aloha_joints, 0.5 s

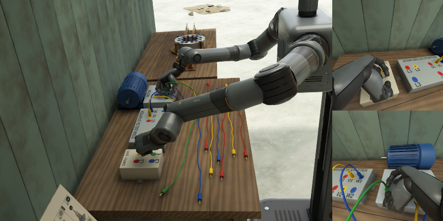R joints 18 47 -23 105 57 -53 54, 616 -183 72, -2 66 -75, 98 -12 -14, 2, tips 16 33 108, 25 57 110, 6 46 63, -14 44 55. L joints 67 83 -87 100 117 -21 29, 614 270 90, -7 -64 -77, -99 -5 13, 4, tips 17 -31 108, 25 -61 109, 6 -44 75, -13 -41 67. Torso joints 653. Base. Camera 358 1354 814, 15 -87 -47, -99 -12 -10
[1.170, 1.454, -1.521, 1.749, 2.045, -0.361, 0.514, 0.05, 0.017, -0.031, 0.108, 0.025, -0.061, 0.109, 0.006, -0.044, 0.075, -0.013, -0.041, 0.067, 0.315, 0.817, -0.400, 1.827, 0.990, -0.920, 0.947, 0.02, 0.016, 0.033, 0.108, 0.025, 0.057, 0.110, 0.006, 0.046, 0.063, -0.014, 0.044, 0.055, 0.653, 0.000, 0.000, 0.000]

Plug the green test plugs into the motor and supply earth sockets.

[1.168, 1.455, -1.518, 1.747, 2.049, -0.363, 0.509, 0.05, 0.017, -0.031, 0.107, 0.025, -0.061, 0.109, 0.006, -0.044, 0.075, -0.013, -0.041, 0.067, 0.315, 0.816, -0.401, 1.826, 0.992, -0.919, 0.946, 0.12, 0.017, 0.028, 0.108, 0.026, 0.065, 0.109, 0.006, 0.046, 0.069, -0.014, 0.040, 0.063, 0.653, 0.000, 0.000, 0.000]
